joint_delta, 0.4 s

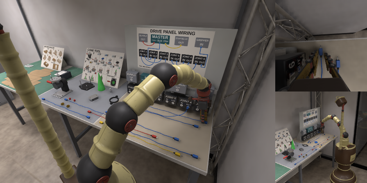R joints 9 38 16 67 -11 52 74, 774 -159 31, 10 -17 -98, -97 -25 -5, 24. Torso joints 103. Base. Camera -60 -323 736, 62 58 -54, 67 -74 -3

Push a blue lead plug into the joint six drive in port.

R500504503500498493503500
